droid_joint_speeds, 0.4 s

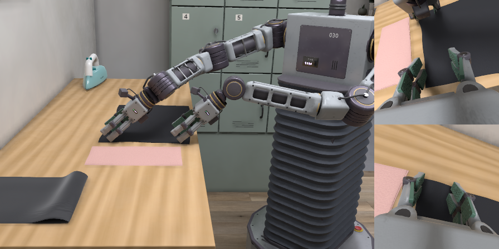R joints 76 16 -74 37 26 -70 -103, 887 -348 911, 51 -54 -67, -73 -68 0, 63. L joints 61 5 -63 69 -132 51 8, 731 -179 913, 50 -56 -66, -74 -67 1, 63. Torso joints 303. Camera 1660 709 1379, -70 -64 -33, -68 73 2

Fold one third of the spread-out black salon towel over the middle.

[0.00, -0.01, 0.00, -0.02, 0.00, 0.01, 0.00, 0.44, -0.02, -0.01, -0.01, -0.03, 0.00, -0.03, -0.01, 0.44, 0.000]
